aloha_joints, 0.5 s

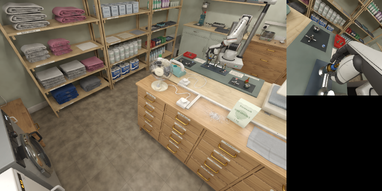R joints 17 16 95 -66 101 85, 513 -271 982, -1 1 -100, -56 -83 -1, 36, tips 21 38 177, 34 95 178, 9 95 178, -14 57 92, -31 57 82. Torso joints 436. Base. Camera 2167 -426 1662, -69 -29 -66, -40 91 2
[0.288, 0.280, 1.658, -1.149, 1.756, 1.482, 0.26, 0.021, 0.038, 0.177, 0.034, 0.095, 0.178, 0.009, 0.095, 0.178, -0.014, 0.057, 0.092, -0.031, 0.057, 0.082, 0.436, 0.000, 0.000, 0.000]

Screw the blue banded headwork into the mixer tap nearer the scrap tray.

[0.380, -0.044, 2.050, -0.909, 0.911, 0.985, 0.26, 0.021, 0.038, 0.177, 0.034, 0.094, 0.178, 0.009, 0.095, 0.178, -0.014, 0.057, 0.093, -0.031, 0.056, 0.084, 0.436, 0.000, 0.000, 0.000]
